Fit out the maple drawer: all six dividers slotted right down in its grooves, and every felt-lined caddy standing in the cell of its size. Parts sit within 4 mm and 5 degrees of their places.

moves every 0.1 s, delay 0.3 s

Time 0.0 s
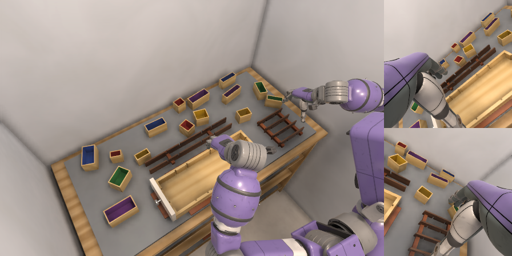C554 R606703420500600500457500590096t515488623i521606624m504606625r487607622e688681402 L527685353500600500543500410096t515512623i521394624m504394625r487393622e523687278

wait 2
Li501500500r500511501
Li502500500m501500500r500542494
Li502500500m502500500r502563467
Lr503549448
Lr502521457
Lr501502478
hold
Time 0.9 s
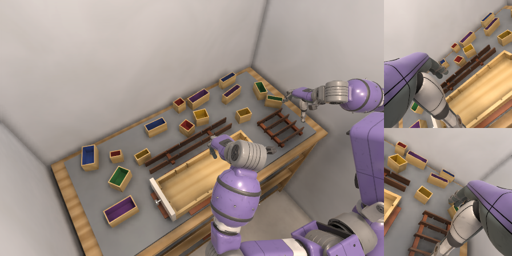C554 R606703420500600500457500591096t515488623i521606624m504606625r487607622e688681402 L527685353500600500543500410096t515512623i523394624m506394625r489458589e523687278

Lr500499497
hold
Ri501500500r500489501
Ri502500500m501500500r500458494
Rm502500500r502437467
Rm502500500r503452448
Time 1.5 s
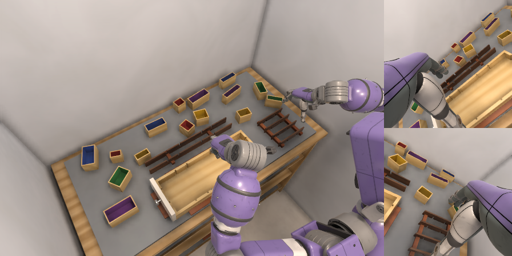C554 R606703420500600500457500590096t515488623i521606624m504606625r487606622e688681402 L527685353500600500543500410096t515512623i523394624m506394625r490460566e523687278

Ri501500500
Rr501497481
Rr500499493
Rr500500495
Rr500501497
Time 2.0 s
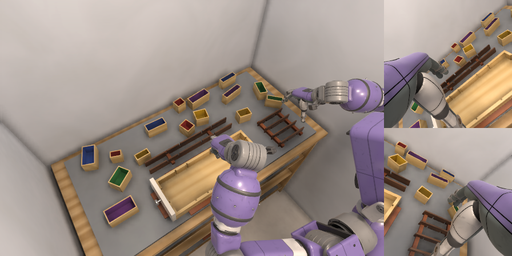C554 R606703420500600500457500591096t515488623i523605624m506606625r490540572e688681402 L527685353500600500543500410096t515512623i523394624m506394625r490459566e523687278

R498502498498500501500
R495504495495501504500
R491507491490502506500
R488510488486503508500
R485511484483505510500e497510503
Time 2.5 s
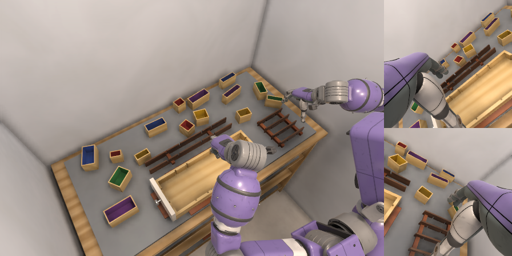C554 R605703419499600498458501591096t515488623i524605624m506606625r490540566e688681403 L527685353500600500543500410096t515512623i523394624m506394625r490459566e523687278

R483511480478507512500e498511503
R481510477474508513500e500513503
R479509474469510514500e497518504
R477504472464512515500e499521504
R477499472458514515500
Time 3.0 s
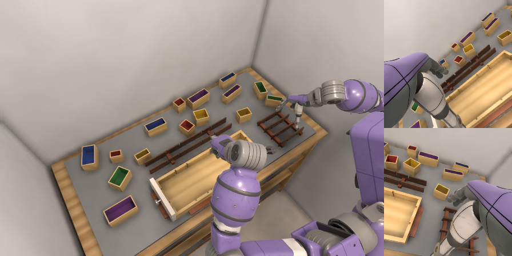C554 R597708410481593470464521591096t515488623i524605624m506606625r490540566e686687404 L527685353500600500543500410096t515512623i523394624m506394625r490459566e523687278

R477493473453517514500
R478487476449518511500
R479481482443519509500e498528502
R481476490437520506500
R486472502433520503500
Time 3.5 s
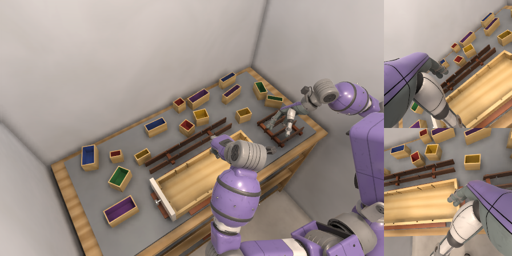C554 R584706395448546428472570565096t515488623i524605624m506606625r490540566e685700406 L527685353500600500543500410096t515512623i523394624m506394625r490459566e523687278

R490471513428519500500
R493473527423516497500
R497479541418513495500
R503488554417508494500
R508499564413504494500
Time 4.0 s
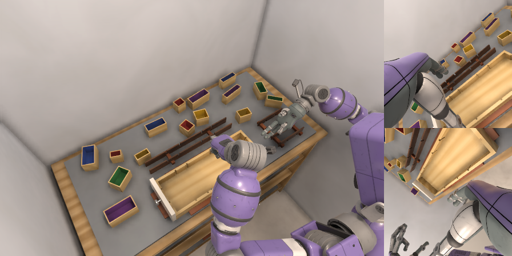C554 R575689395422460451474591468096t515488623i524605624m506606625r490540566e685717406 L527685353500600500543500410096t515512623i523394624m506394625r490459566e523687278

R514512571410500496500
R518526575408496499500
R508522569420497503500
R486503552439502502500e485501498
R468491536451505498500e477482506
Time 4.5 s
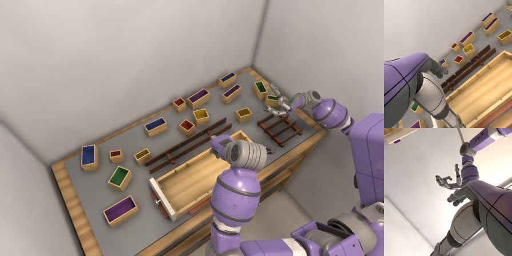C554 R579688429416461536472474407096t515488623i524605624m506606625r490540566e688736400 L527685353500600500543500410096t515512623i523394624m506394625r490459566e523687278

R462493524457505493500e476474508
R462505515458503489500
R463511505460501486500
R464518494461500483500e477471505
R472523488465500480500e480473503
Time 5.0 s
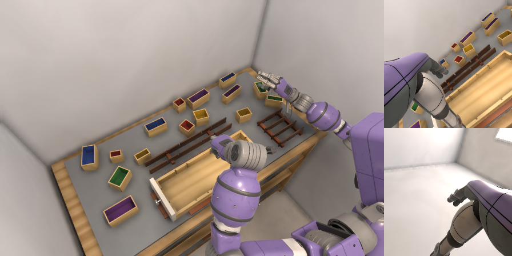C554 R569692452418513555469409474096t515488623i524605624m506606625r490540566e678730402 L527685353500600500543500410096t515512623i523394624m506394625r490459566e523687278

R487530491469504478500e487476503
R505533501474509478500e495480503
R517534507477513478500e499482503
R522530508480515479500e498483502
R525526506482516481500e498484502
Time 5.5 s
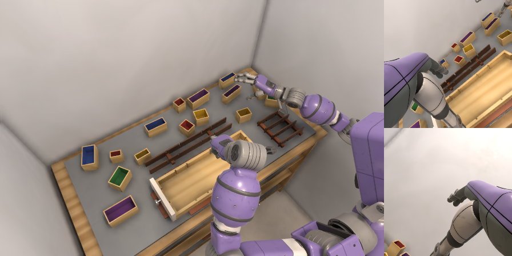C554 R557707450433566533442425532096t515488623i524605624m506606625r490540566e670717404 L527685353500600500543500410096t515512623i523394624m506394625r490459566e523687278

R527522504484516483500
R529519502485516484500
R529516501487516484500
R528512500489515486500
R526509499490514488500
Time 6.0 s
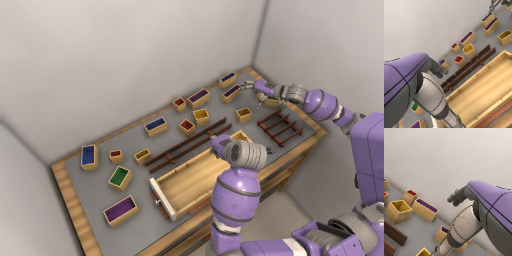C554 R570722452466592518437463569096t515488623i524605624m506606625r490540566e670710405 L527685353500600500543500410096t515512623i523394624m506394625r490459566e523687278

R525508499491514489500e501488500
R522505498493512490500
R519504498495510492500
R516503498496508493500
R513502498497507495500
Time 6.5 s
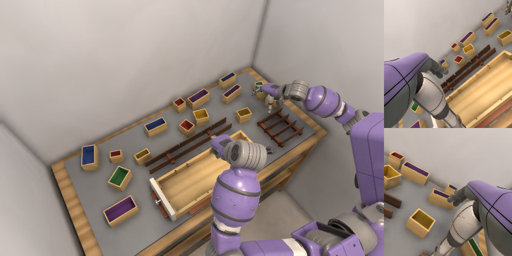C554 R585728451490599506453490588096t515488623i524605624m506606625r490540566e670705405 L527685353500600500543500410096t515512623i523394624m506394625r490459566e523687278

R509500498498505496500
R505500499
R501500500499501499500
hold
R500500500500500500500
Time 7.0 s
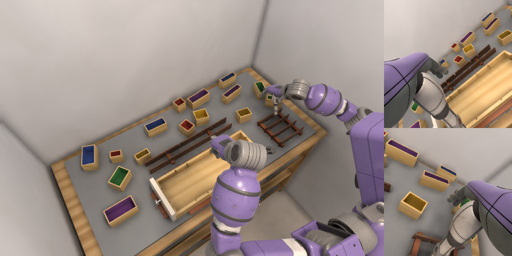C554 R592729450500600501464499593096t515488623i524605624m506606625r490540566e670704405 L527685353500600500543500410096t515512623i523394624m506394625r490459566e523687278

hold
hold
B502503503
B506509510
B510516517
